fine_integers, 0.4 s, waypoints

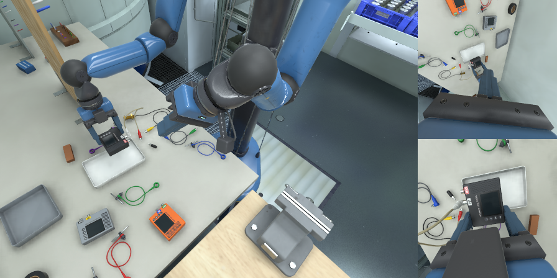R 567 -196 100, 7 26 -96, 97 -25 1, 69. L 560 91 349, 36 -58 -73, 70 -34 62, 0. Base. Camera 752 329 715, -50 -32 -80, -60 80 5
56673,-19616,10020,-23365,-18196,-3256,6942,55958,9050,34926,21033,11295,644,0,0,0,0

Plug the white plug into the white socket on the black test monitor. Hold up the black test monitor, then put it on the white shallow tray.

57103,-19168,9096,-23358,-18189,-3271,5946,55975,9056,34899,21034,11294,644,0,-1,13,4
